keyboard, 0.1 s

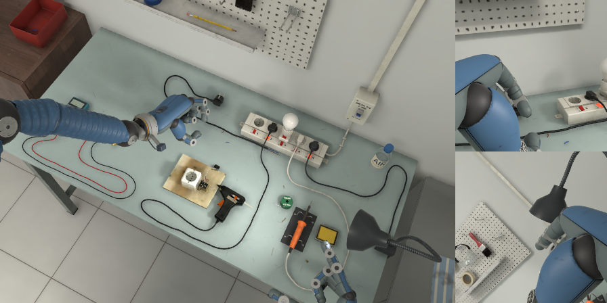R 234 1143 240, -63 5 77, 73 -29 61, 110, tips 26 -18 196, 27 167 197, 11 70 120, -18 64 107. L -45 1322 781, 57 82 6, -36 31 -88, 18, tips 29 -42 176, 31 -103 178, 11 -70 120, -19 -65 106. Camera 2181, 3 89 46, 100 -3 0

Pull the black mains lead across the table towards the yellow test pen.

R> x1 L> d18 f7 w7 k2 e1 j1 x3
